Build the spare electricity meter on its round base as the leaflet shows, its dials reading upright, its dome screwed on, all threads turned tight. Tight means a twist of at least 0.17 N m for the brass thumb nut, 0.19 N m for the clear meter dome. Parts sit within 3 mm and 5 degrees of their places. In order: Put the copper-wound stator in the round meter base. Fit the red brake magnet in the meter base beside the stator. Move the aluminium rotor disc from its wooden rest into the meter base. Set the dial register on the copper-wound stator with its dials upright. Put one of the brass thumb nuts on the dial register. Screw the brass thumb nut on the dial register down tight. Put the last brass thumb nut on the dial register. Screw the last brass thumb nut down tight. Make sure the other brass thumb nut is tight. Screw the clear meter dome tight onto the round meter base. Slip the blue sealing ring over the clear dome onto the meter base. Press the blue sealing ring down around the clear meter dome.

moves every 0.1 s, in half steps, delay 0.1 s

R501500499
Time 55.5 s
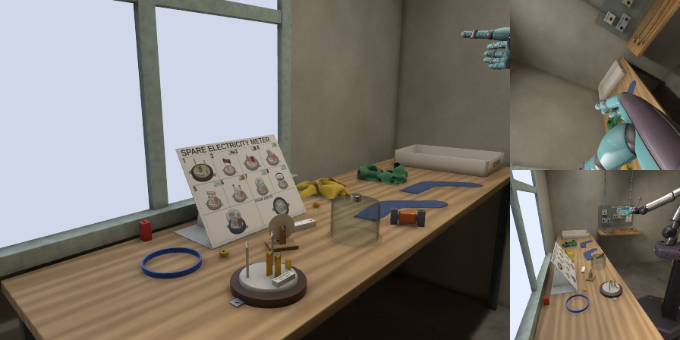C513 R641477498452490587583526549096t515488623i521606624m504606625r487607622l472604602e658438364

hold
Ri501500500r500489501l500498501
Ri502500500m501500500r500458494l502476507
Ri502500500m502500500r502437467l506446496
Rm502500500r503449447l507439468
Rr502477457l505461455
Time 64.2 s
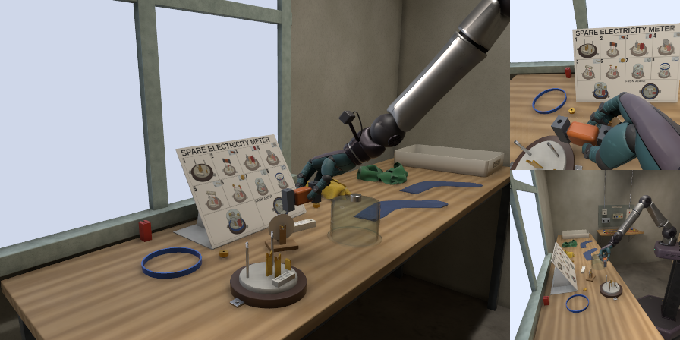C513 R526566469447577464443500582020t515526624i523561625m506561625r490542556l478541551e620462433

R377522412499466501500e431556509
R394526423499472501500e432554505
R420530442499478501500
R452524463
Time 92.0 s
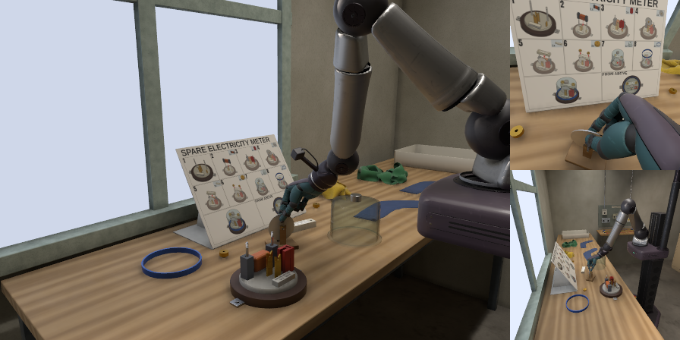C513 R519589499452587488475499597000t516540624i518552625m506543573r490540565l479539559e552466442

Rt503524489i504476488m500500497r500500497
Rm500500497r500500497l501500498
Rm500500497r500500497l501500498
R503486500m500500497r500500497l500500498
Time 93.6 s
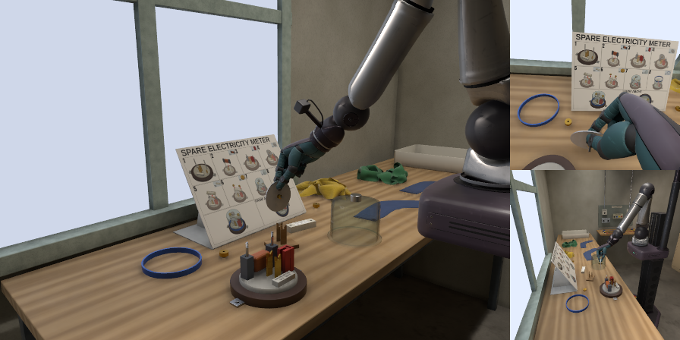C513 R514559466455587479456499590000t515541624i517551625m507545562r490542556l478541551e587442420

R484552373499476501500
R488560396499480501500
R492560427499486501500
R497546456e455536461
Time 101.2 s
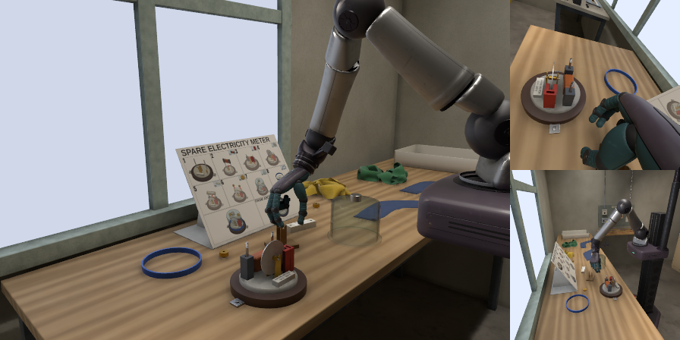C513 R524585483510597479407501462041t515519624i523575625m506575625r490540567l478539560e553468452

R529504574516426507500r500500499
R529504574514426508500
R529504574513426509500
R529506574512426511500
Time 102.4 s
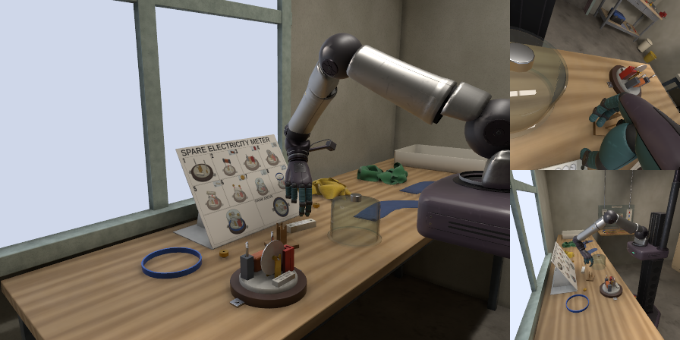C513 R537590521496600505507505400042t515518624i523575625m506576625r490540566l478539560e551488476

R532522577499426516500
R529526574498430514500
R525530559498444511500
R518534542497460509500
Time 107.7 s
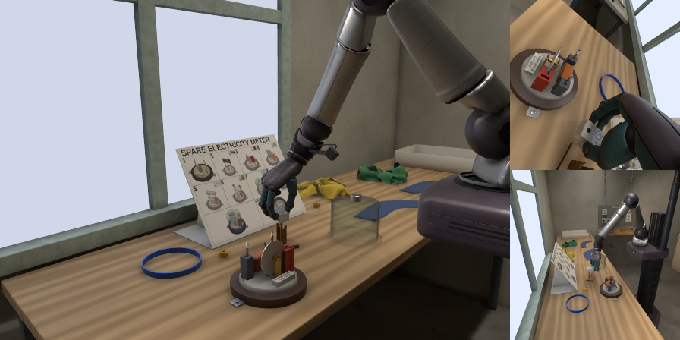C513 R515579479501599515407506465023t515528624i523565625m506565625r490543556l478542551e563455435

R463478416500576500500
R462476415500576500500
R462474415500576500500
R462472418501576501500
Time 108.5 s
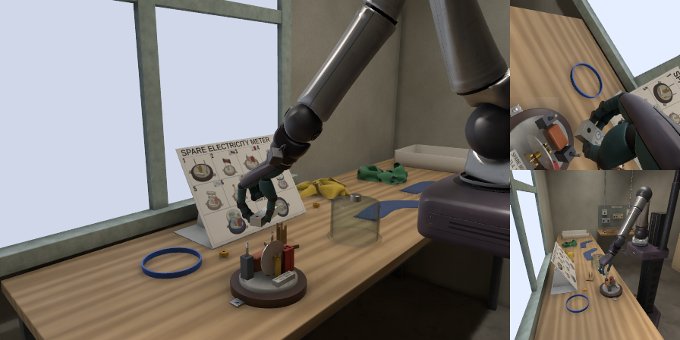C513 R501572452511599509412505548023t515528624i523565625m506565625r490543556l478542551e573448423

R483522451501542499500
R493534475501522499500
R500528492
hold
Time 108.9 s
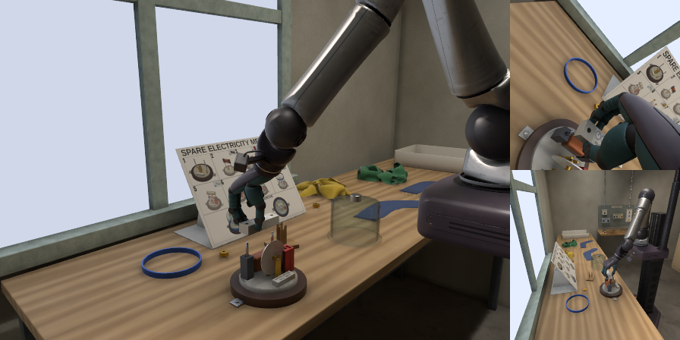C513 R498575444513599507426505567023t515528624i523565625m506565625r490543556l478542551e568453418

hold
hold
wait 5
R503500503501502499500
R503502503503502497500t501524492
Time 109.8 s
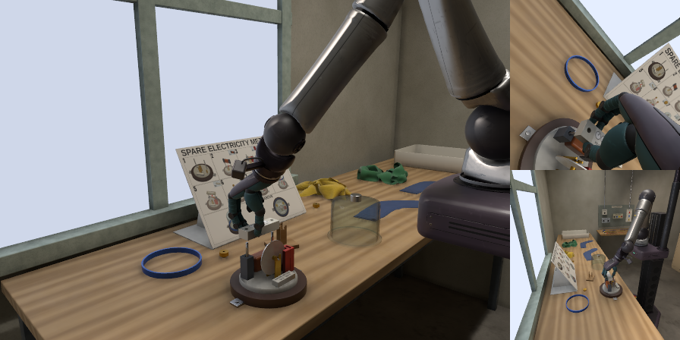C513 R498576444513599507426505567023t515528624i523565625m506565625r490543556l478542551e568453417

hold
hold
hold
hold
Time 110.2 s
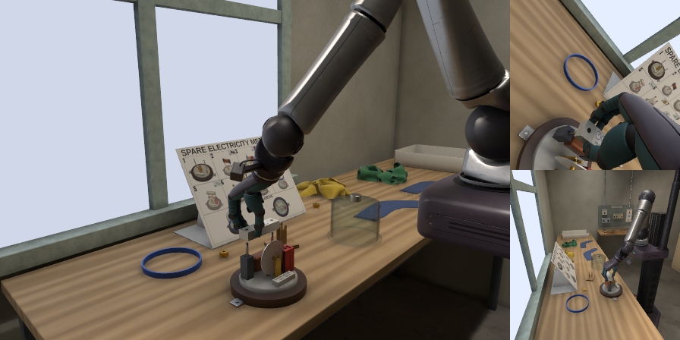C513 R498576444514599508427505568023t515528624i523565625m506565625r490543556l478542551e567453417

R504498498501500499500
hold
R504498498501502499500
hold
hold
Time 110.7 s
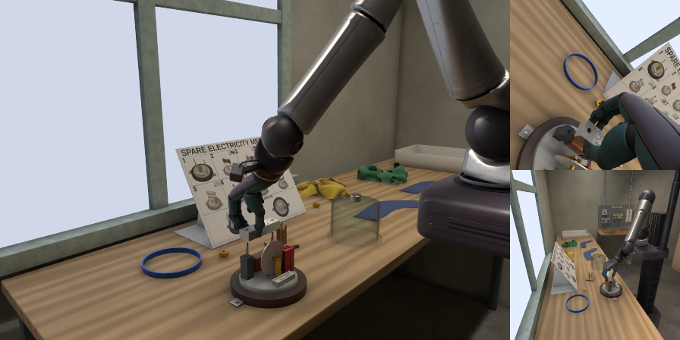C513 R498576444515598509428505569023t515528624i523565625m506565625r490543556l478542551e567454417

hold
R500502500
R500504500
R500510500499500501500
R503514500
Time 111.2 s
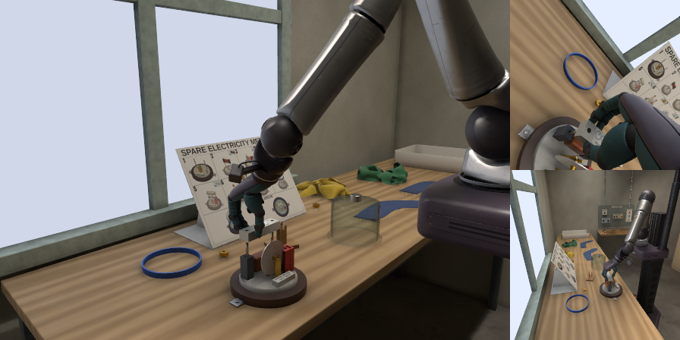C513 R498577444515598509428505569023t515528624i523565625m506565625r490543556l478542551e566454417

R503518500
R503518500
R503514500
hold
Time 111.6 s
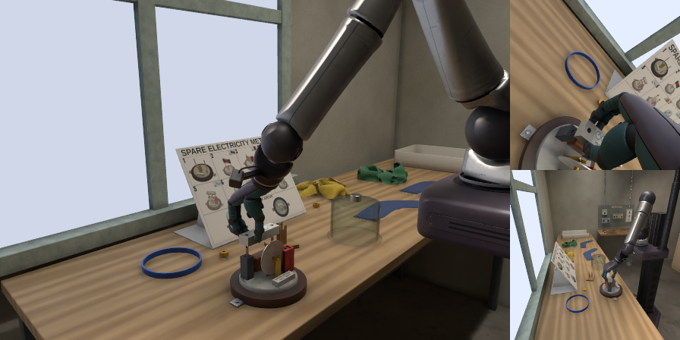C513 R498580444515599508428505569023t515528624i523565625m506565625r490543556l478542551e564456416

hold
hold
hold
R504512501
R504524501503500500500
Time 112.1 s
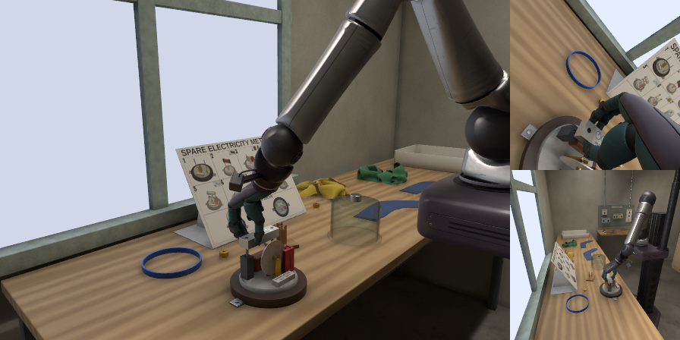C513 R498581444515599508428505569023t515528624i523565625m506565625r490543556l478542551e564456415

R504532501
R503530500t502519495i499491498m500490497
Rt501506499i500497500m500497499
Rt500499500i500501500m500501500
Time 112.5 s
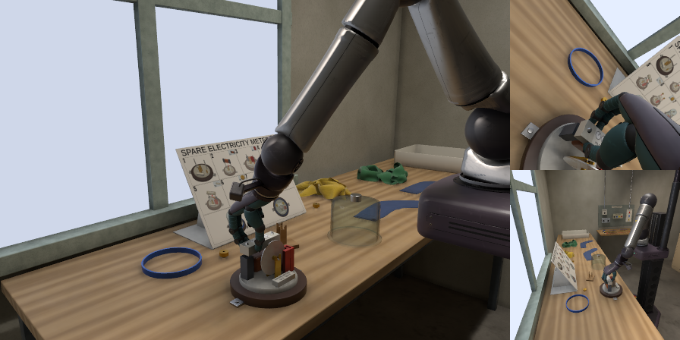C513 R498586444515598509428505569023t515527624i524565625m506565626r490543556l478542551e561460412

Rt500497500i500503500m500503500
R503500500t500496500i500505500m500505500
Ri500504500
Ri500501500r500499501l500499501
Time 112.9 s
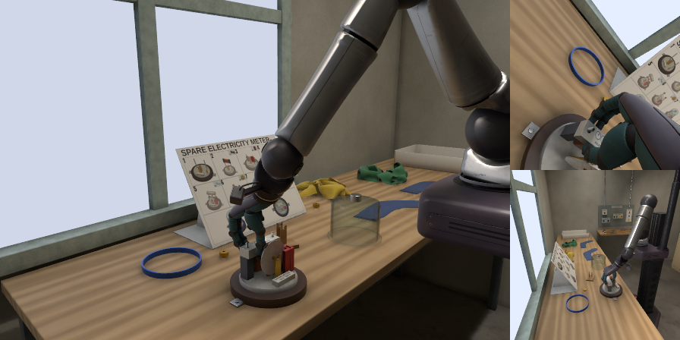C513 R498587444515598509428504569031t515524624i524569625m506569626r490543556l478542551e561460412

Ri500501500r500499502
Rm500501500r500498506l500499504
Rr500499504l501497505
Rr500497504l501499506
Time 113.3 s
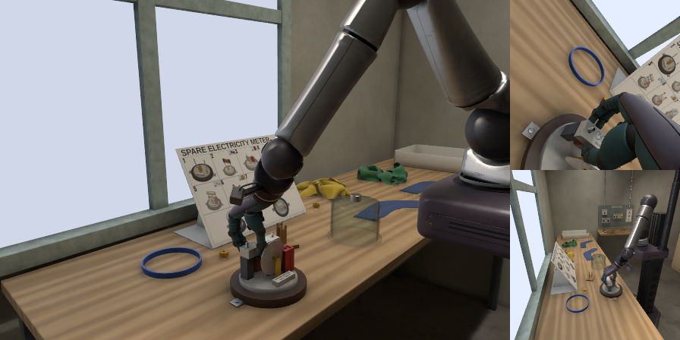C513 R498587444515598509428504569034t515522624i524571625m506571626r490541560l478540553e561460412

Rr500498503
Rr500499503l500501503
Rl500500502
Rr500501502
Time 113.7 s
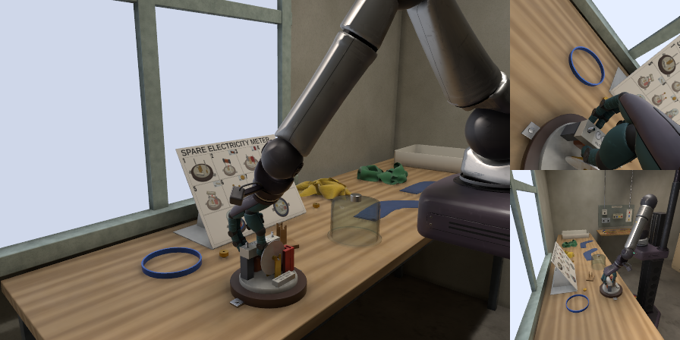C513 R498587444515598509428504569034t515522624i524571625m506571626r490539564l478539559e561460412

R503484500
R503458500
R495442520497498503500
R481444553495494506500r500500501
R462462590493490510500t500497500i500503500m500503500
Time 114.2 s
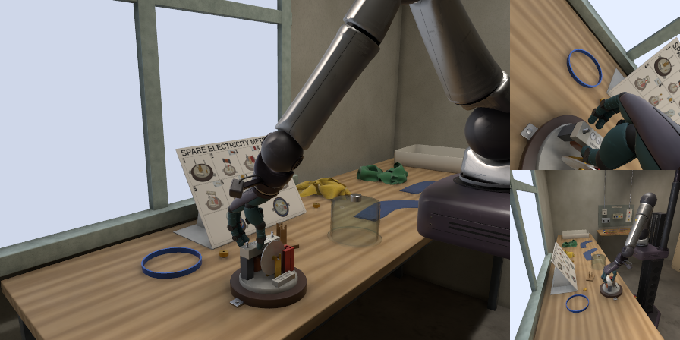C513 R498581445514599509427504568034t515522624i524571625m506571626r490540565l478539559e564456416

R446484622492484512500
R440508638491482513500
R440530644489480515500
R446558631489482515500
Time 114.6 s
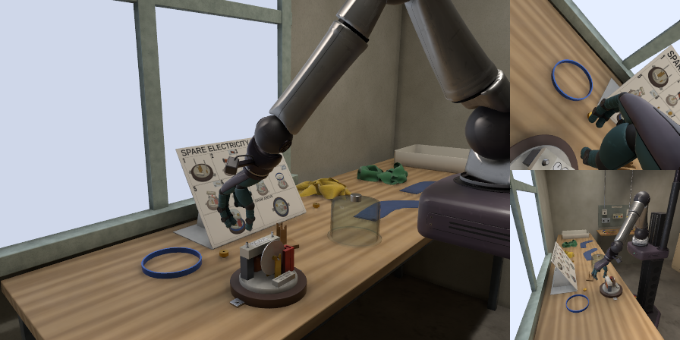C513 R489579464508600505422503562040t515520624i524574625m506574626r490540566l478539559e560458431

R454588611491486513500
R467602582493490510500
R479596554496492507500
R488570530
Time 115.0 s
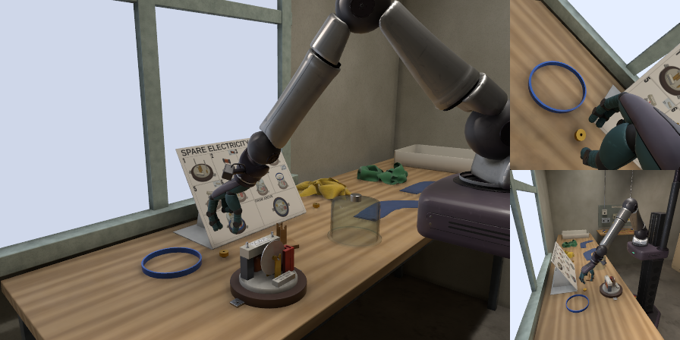C513 R481592481502600500417501556040t515519624i524574625m506574626r490540566l478539559e548471439

hold
hold
hold
hold
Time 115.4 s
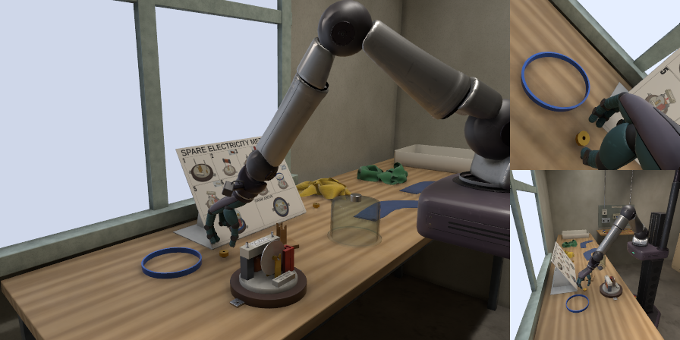C513 R480599484500600500416500554040t515519624i524574625m506574626r490540566l478539559e544476438

R503500500
R503502500
R503514500
R503530500t500507500i500494500m500493500e478536471
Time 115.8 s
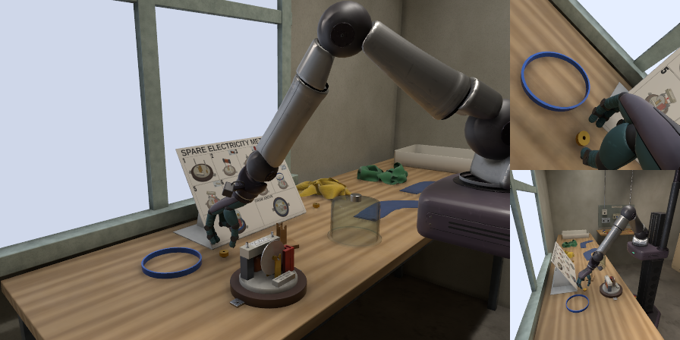C513 R480599484500600500416500554040t515519624i524574625m506574626r490540566l478539559e544477437

R503540500t500513500i500488500m500487500e472546466
R503542500i500488500m500487499e473548467
R501528501t500511500i500488500e482532481
Rt501498500i500494500m500499500e490518490
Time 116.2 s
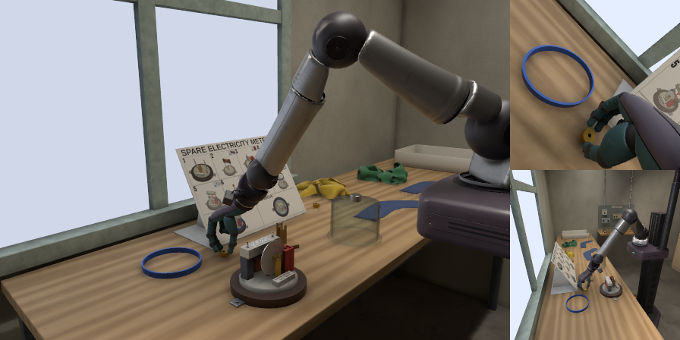C513 R480606484500600500416500554019t514529625i524563626m506563626r490540566l478539559e540484433

Rt502507498i499497499m500497499r500500499
Rt503516494i498494497m500494497r500500497l501500497
Rt503523492i498492496m500490496
Rt503521493i498490496m500491496r500500497
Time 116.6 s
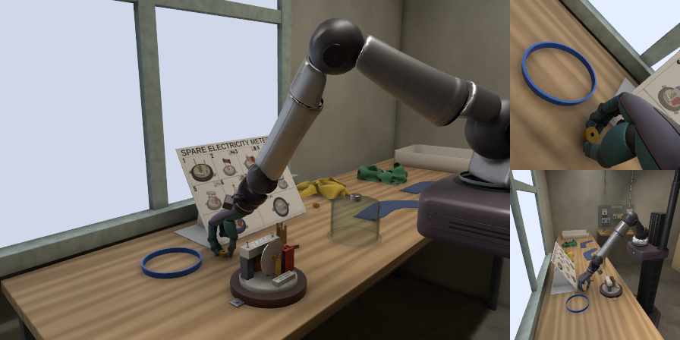C513 R480607484500600500416500554016t514530624i524562626m506561625r490540564l479539558e539484432

Ri498488496m500490496r500500497l501500498
Rr500500497l501500498
Rt503520493r500500497l500500498
Rr500500497l500500498
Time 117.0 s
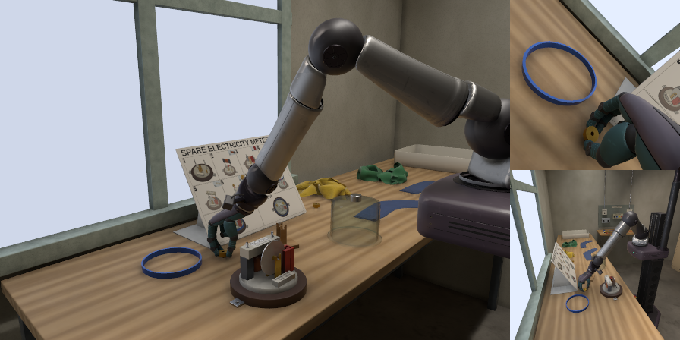C513 R480607484500600500416500554016t515531624i524562625m507560625r490540561l479539555e539484432

hold
Rr500501498l500501498
R506488497
R511470491500498500500
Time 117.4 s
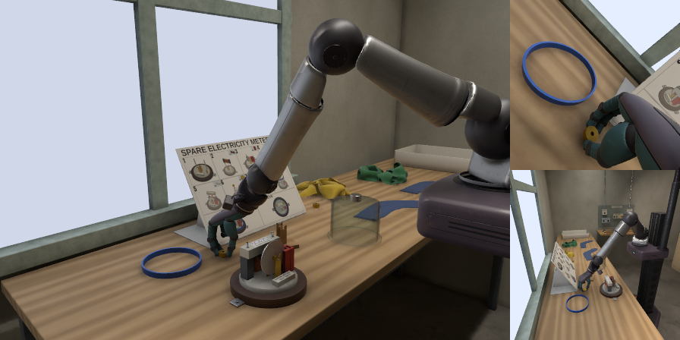C513 R480607484500600500416500554016t515531624i524562625m507560625r491540558l479540553e539484432

R526446478501494501500r499501499l500501499
R548426457501488501500
R570416440500484500500
R584414428499480499500r500501499l500501499
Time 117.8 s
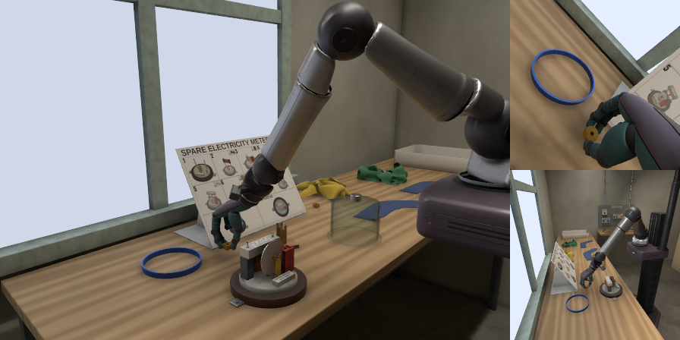C513 R486597478500600500413500550016t515531624i524562625m507560625r490541557l478541552e545474427

R591414423499480499500
R592414422497478500500
R592416422497478500500t502520493r500502499
R589420422499478499500e610414476
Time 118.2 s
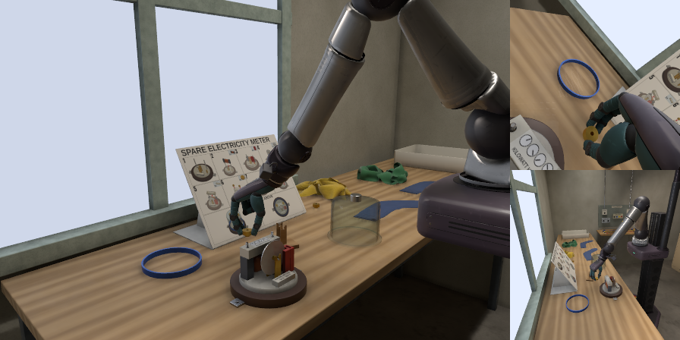C513 R500583466500600500408500539015t515531624i524562625m507560625r490542556l478542551e560459420

R578442434500482500500e590436477
R558476450500486500500e550470473
R536502470
hold
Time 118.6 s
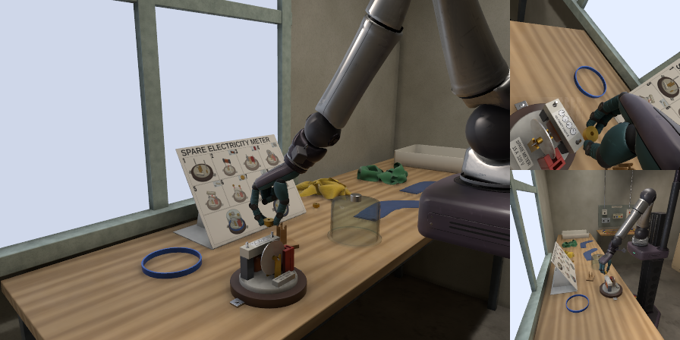C513 R510576457499600500405500531015t515531624i524562625m507560625r490543556l478542551e570452416

hold
hold
hold
hold
R503502500497500500500
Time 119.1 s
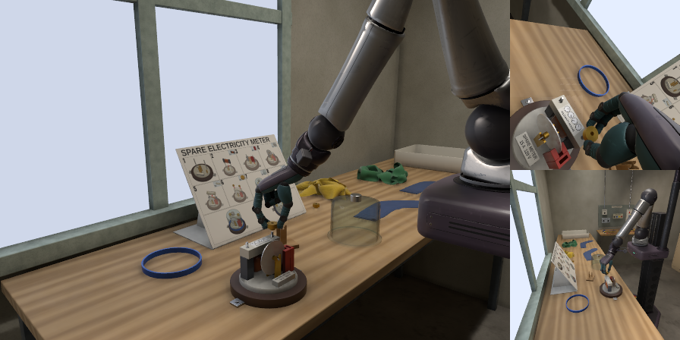C513 R511577456500600499405500531015t515531624i524562625m507560625r490543556l478542551e570452415

R503504500
R503508500
R503510500499500501500
R503512500
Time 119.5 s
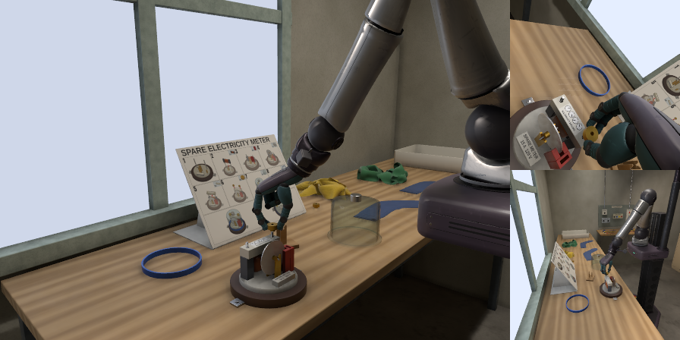C513 R511578456500600498405500531015t515531624i524562625m507560625r490543556l478542551e569453415

R503512500
hold
R503504500
hold
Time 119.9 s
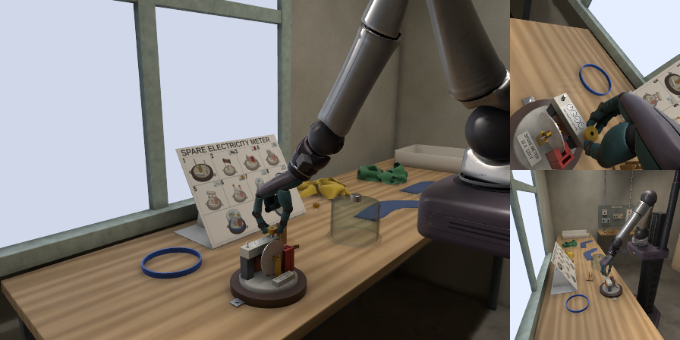C513 R510580456499600498405500531016t515531624i524562625m507560625r490543556l478542551e567454414

hold
R503504500
R501506501499502501500
R503508500499518501500
R503504500499536501500
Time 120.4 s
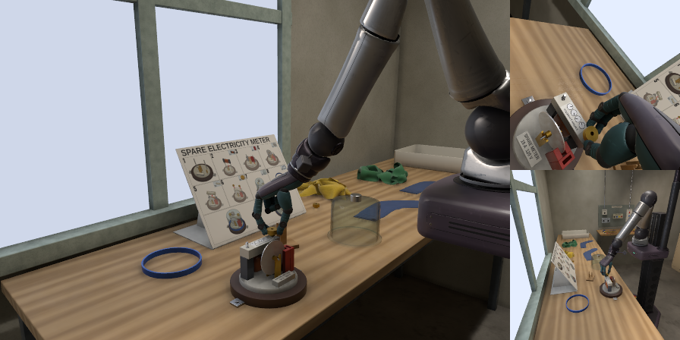C513 R510581456499600498405500533015t515531624i524562625m507560625r490543556l478542551e566455414

R504502498500552500500
R504502498500560500500
R504502498500562500500
R504502498500560500500t501516495i499491497m499494497
